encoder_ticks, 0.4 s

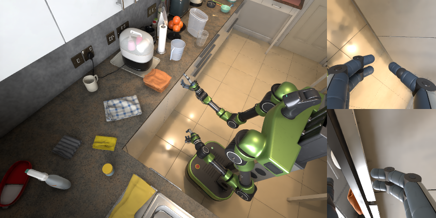R joints -2 8 93 156 -36 33, 719 -132 840, 94 35 5, 4 2 -100, 68, tips 0 -93 135, 12 -8 133, -12 -8 133. L joints -2 -41 134 67 -29 105, 389 130 651, 62 -25 -74, 61 -44 66, 25, tips 0 22 146, 12 -21 147, -12 -21 146. Torso joints 355. Base. Camera 234 749 1903, 31 -44 -84, -73 -68 9
2030,2138,3106,3825,1641,2422,68,0,-93,135,12,-8,133,-12,-8,133,2029,1582,3573,2807,1717,3245,25,0,22,146,12,-21,147,-12,-21,146,355,0,0,2048

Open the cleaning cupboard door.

2027,2151,3089,3830,1638,2416,68,0,-93,135,12,-9,133,-12,-8,133,2029,1582,3573,2807,1717,3245,25,0,21,145,12,-21,147,-12,-22,147,355,0,0,2048
